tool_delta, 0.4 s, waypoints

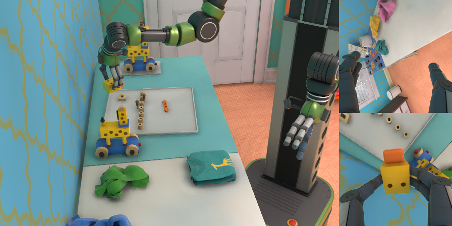R -261 781 1383, -2 100 -1, 68 1 -74, 40, tips 0 -28 144, 12 29 146, -12 29 146. L 328 712 854, -45 66 -59, 40 75 53, 126, tips 0 75 145, 12 -74 147, -12 -74 147. Base. Camera 1029, -2 56 83, 100 4 0

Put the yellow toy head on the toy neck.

R469582486500500555485t500524491i500478493m500479494 L500500500 B500500500
